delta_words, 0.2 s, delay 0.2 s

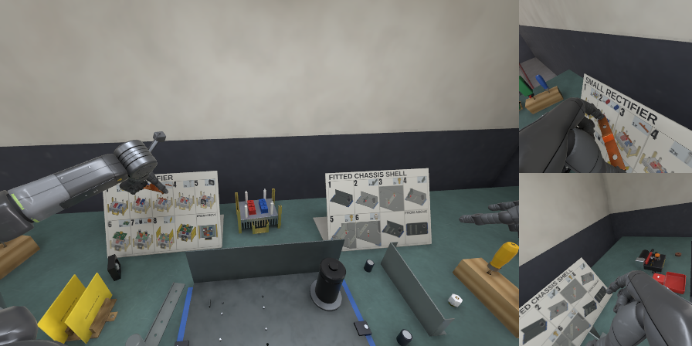R 449 277 311, -28 64 72, 93 0 36, 54, tips 15 0 124, 15 94 125, 6 44 74, -10 40 66, -21 39 59. L -362 388 565, 15 91 40, 94 0 -34, 58, tips 16 3 125, 15 -96 126, 7 -45 62, -10 -43 56, -22 -42 51. Base. Head 24 31. Camera 657, 0 51 86, 100 0 0

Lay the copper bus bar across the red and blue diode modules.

R left 2 up 1 tipaway 0 open 1t500500500m500500500r500500499l500500500 L left 2 tipaway 0 close 15t501478501i501521501m500500500r500500500l500500500 B561398501
